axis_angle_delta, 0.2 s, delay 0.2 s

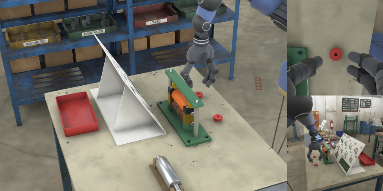R 489 -290 72, 2 0 -100, -99 16 -2, 50, tips 0 -37 177, 15 35 178, -15 36 178. Base. Camera 1438 1013 1034, -39 -75 -54, -87 48 -3

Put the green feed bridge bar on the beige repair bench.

position: 1.7 1.3 8.9; rotation: -0.56 0.83 0.04 0.3; gripper: 5.0; thumb: 0.0 0.0 0.0; index: 0.0 0.1 0.0; middle: 0.0 0.0 0.0
